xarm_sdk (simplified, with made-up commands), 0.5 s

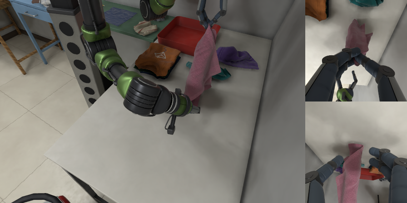R 405 -339 163, 14 55 -82, -99 3 -14, 50, tips 0 -34 146, 12 33 147, -12 33 147. L 446 -102 367, 8 -2 -100, 99 -11 8, 0, tips 0 6 146, 12 0 147, -12 -6 148. Base. Camera 398 -743 659, -15 64 -76, 97 23 0
right.set_servo_cartesian([404.8, -339.4, 162.9, -170.1, 33.5, -86.5])
right.set_gripper_position(337)
right.move_thumb(0.0, -34.0, 145.7)
right.move_index(11.5, 33.1, 147.0)
right.move_middle(-11.5, 32.9, 146.7)
left.set_servo_cartesian([445.9, -101.9, 366.9, 175.2, 0.7, 83.7])
left.set_gripper_position(0)
left.move_thumb(0.0, 5.8, 146.0)
left.move_index(11.5, -0.2, 146.6)
left.move_middle(-11.5, -6.3, 147.7)
base.move(0.0, 0.0, 0.0)

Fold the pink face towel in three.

right.set_gripper_position(339)
right.move_thumb(0.0, -34.3, 145.7)
right.move_index(11.5, 32.9, 147.2)
right.move_middle(-11.5, 32.6, 147.1)
left.set_servo_cartesian([445.7, -101.7, 366.9, 175.2, 0.7, 83.6])
left.set_gripper_position(3)
left.move_thumb(0.0, -7.7, 139.6)
left.move_index(11.5, 8.1, 142.5)
left.move_middle(-11.5, 5.9, 142.2)
base.move(-0.2, 0.1, 0.0)
